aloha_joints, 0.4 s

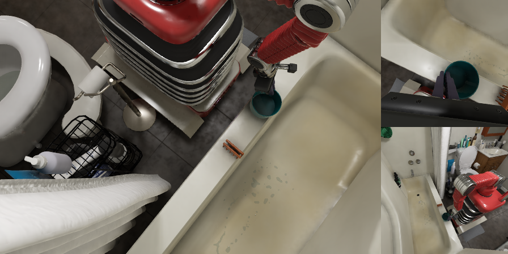R joints -6 70 123 -1 -33 -11, 450 49 463, 34 4 -94, 30 -95 6, 6. Camera 412 -389 1749, -8 11 -99, 78 63 0
[-0.108, 1.214, 2.148, -0.014, -0.574, -0.197, 0.05]

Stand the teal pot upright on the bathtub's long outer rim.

[-0.108, 1.214, 2.149, -0.014, -0.574, -0.197, 0.17]
